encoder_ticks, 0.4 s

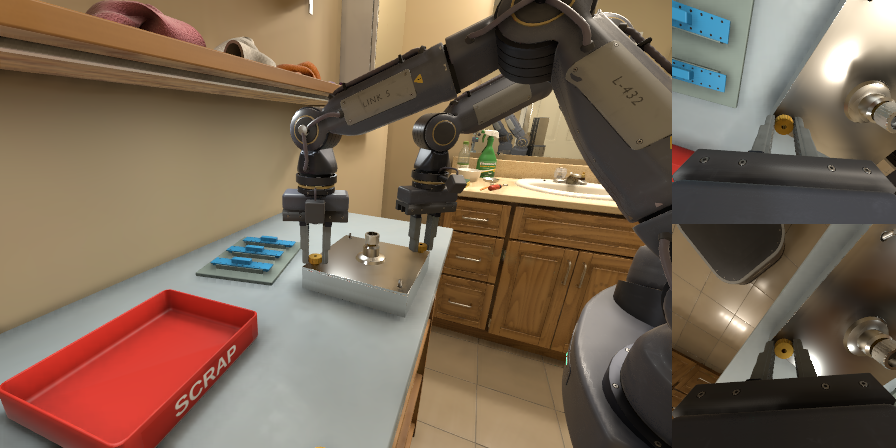R joints -27 45 9 88 -26 62 -102, 455 26 63, 0 0 -100, 48 88 0, 24. L joints -33 54 -59 76 27 67 114, 564 224 63, 0 0 -100, -73 -69 0, 25. Torso joints 462. Base. Camera 185 593 301, 63 -71 -31, -74 -68 3
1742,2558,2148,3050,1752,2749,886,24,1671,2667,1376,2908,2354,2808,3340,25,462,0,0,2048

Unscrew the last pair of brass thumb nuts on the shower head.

1754,2559,2165,3050,1741,2754,822,34,1660,2679,1349,2909,2380,2813,3399,35,461,0,0,2048
